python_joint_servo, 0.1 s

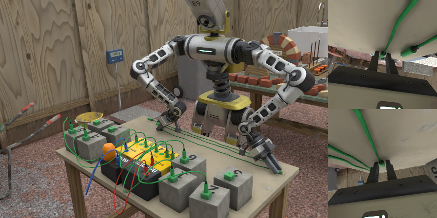R joints 76 10 -135 105 73 -94 17, 267 -200 16, 1 -71 -70, 100 1 0, 20. L joints 65 69 -122 111 32 -87 -19, 262 478 16, -1 71 -70, -100 -1 0, 20. Torso joints 442. Base. Camera 1355 965 724, -65 -67 -35, -70 71 -5
right.servo_j([1.330, 0.175, -2.352, 1.840, 1.279, -1.644, 0.302])
right.gripper.move(0.020)
left.servo_j([1.139, 1.205, -2.135, 1.944, 0.566, -1.518, -0.337])
left.gripper.move(0.020)
torso.move(0.442)
base.move(0.000, 0.000, 0.000)

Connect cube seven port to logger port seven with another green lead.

right.servo_j([1.329, 0.171, -2.351, 1.835, 1.280, -1.644, 0.301])
right.gripper.move(0.000)
left.servo_j([1.138, 1.204, -2.136, 1.942, 0.566, -1.516, -0.336])
left.gripper.move(0.000)
